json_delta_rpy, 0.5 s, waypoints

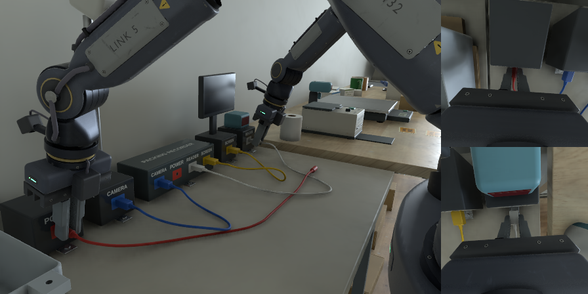R 597 -329 37, 34 0 -94, 0 -100 0, 17. L 610 321 42, 22 0 -98, -1 -100 0, 11. Base. Camera 163 616 322, 49 -82 -29, -85 -52 2

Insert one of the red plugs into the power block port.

{"right": {"position": {"x": 15.4, "y": 0.1, "z": 0.8}, "rotation": {"roll": -0.1, "pitch": -0.2, "yaw": 0.0}, "grip": 0.00}, "left": {"position": {"x": -3.5, "y": -0.4, "z": 0.6}, "rotation": {"roll": -0.1, "pitch": 0.4, "yaw": -0.2}, "grip": 0.00}, "base": {"forward": -0.2, "left": 0.0, "turn_left": 0.0}}
